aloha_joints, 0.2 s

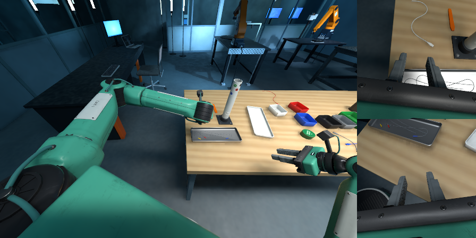R joints 20 21 6 120 63 -103 149, 547 -235 140, 37 63 -68, 86 -51 0, 37. L joints 86 34 -96 113 -143 91 99, 646 145 148, 70 22 -68, 30 -96 0, 37. Torso joints 598. Base. Camera 130 35 594, 66 31 -69, 42 -91 0
[1.507, 0.595, -1.680, 1.978, -2.494, 1.585, 1.734, 0.33, 0.340, 0.359, 0.108, 2.099, 1.100, -1.792, 2.598, 0.33, 0.598, 0.000, 0.000, 0.000]

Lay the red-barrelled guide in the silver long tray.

[1.509, 0.600, -1.680, 1.980, -2.500, 1.585, 1.732, 0.33, 0.341, 0.359, 0.107, 2.099, 1.100, -1.792, 2.598, 0.33, 0.599, 0.000, 0.000, 0.000]
